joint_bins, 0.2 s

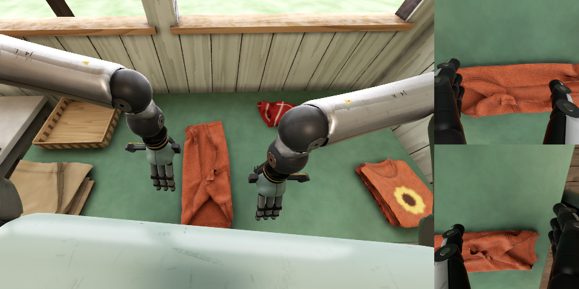R joints 93 31 -98 145 -84 -3 16, 301 -123 120, -2 0 -100, -99 -14 2, 126, tips 0 -75 145, 23 74 146, 0 74 147, -23 74 147. L joints 110 42 -116 139 -72 1 4, 361 181 134, -1 1 -100, 100 1 -1, 126, tips 0 75 145, 23 -74 147, 0 -74 146, -23 -74 147. Torso joints 738. Base. Head 5 57. Camera 133 3 650, 53 4 -85, 8 -100 0

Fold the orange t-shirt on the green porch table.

128 129 128 129 128 128 128 255 128 128 128 128 128 128 128 128 128 128 128 128 128 127 128 128 128 128 129 255 128 128 128 128 128 128 128 128 128 128 128 128 128 100 132 140 128 128
